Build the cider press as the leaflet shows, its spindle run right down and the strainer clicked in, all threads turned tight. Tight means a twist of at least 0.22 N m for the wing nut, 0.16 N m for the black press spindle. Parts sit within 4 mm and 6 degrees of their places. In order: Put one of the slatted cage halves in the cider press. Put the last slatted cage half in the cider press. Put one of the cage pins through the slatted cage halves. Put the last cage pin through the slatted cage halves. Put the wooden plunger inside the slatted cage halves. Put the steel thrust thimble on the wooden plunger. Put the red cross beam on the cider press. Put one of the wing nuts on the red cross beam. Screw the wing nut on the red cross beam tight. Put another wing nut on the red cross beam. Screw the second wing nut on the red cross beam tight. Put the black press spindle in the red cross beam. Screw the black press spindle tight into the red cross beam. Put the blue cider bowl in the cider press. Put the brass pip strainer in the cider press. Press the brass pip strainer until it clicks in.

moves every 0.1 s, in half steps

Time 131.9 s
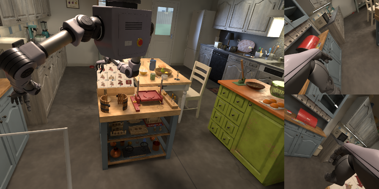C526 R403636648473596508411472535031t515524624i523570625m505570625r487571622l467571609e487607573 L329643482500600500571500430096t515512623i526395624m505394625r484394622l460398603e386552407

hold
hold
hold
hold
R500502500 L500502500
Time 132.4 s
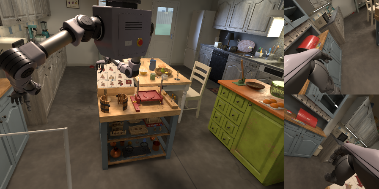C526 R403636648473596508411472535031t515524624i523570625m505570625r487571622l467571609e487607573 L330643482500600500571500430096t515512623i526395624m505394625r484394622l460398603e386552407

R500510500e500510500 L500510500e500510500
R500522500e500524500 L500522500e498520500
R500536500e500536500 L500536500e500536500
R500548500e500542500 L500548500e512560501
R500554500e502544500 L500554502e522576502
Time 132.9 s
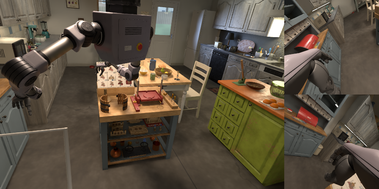C526 R403644648473596508411472535031t515524624i523570625m505570625r487571622l467571609e487613573 L330652482500600500571500430096t515512623i526395624m505394625r484394622l460398603e387560407

R500548500e502544500 L500550502e514564501
R500544500e500544500 L500546500e504550502
R500542500e500544500 L498542500e500542500
R502542500e500542500 L500542500e498540500
R500542500e500542500 L500542500e500544500
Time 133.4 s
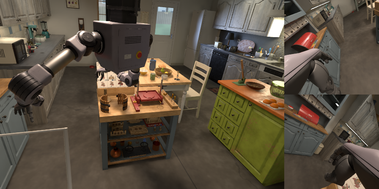C526 R403656648473596508411472535031t515524624i523570625m505570625r487571622l467571609e487625573 L330664482500600500571500430096t515512623i526395624m505394625r484394622l460398603e389575407

R500540500e500540500 L500540500e500540500
R500540500e500540500 L500540500e498538500
R500540500e500542500 L500540500e496538500
R500542500e500544500 L500542500e496538500
R500534500e498542500 L500534500e484520499
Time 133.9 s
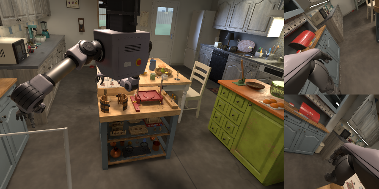C526 R403667648473596508411472535031t515524624i523570625m505570625r487571622l467571609e487636573 L330675482500600500572500430096t515512623i526395624m505394625r484394622l460398603e389585407

R500520500e498534500 L500522500e476500498
Le484496499
hold
hold
hold
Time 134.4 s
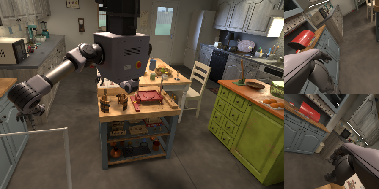C526 R403669648473596508411472535031t515524624i523570625m505570625r487571622l467571609e486640573 L330676482500600500571500430096t515512623i526395624m505394625r484394622l460398603e386585407

R500502500
R500504500 L500500500
R504510496500500498500
R509520487497500494500
R516538476497498486500
R523554470494496480500
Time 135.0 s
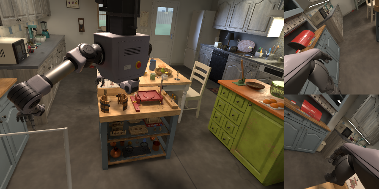C526 R405673645478597507409477535031t515524624i523570625m505570625r487571622l467571609e487641571 L330676482500600500571500430096t515512623i526395624m505394625r484394622l460398603e386585407

R527564463494496478500
R529570461494496476500
R527564461494496478500
R521552468494496482500
R514534481497498488500
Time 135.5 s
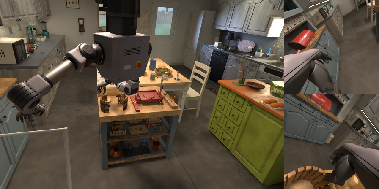C526 R413689635496600501405496532031t515524624i523570625m505570625r487571622l467571609e486641565 L330676482500600500571500430096t515512623i526395624m505394625r484394622l460398603e386585407

R509524489497498492500
R503512494
R502506496500500498500
hold
R500502500
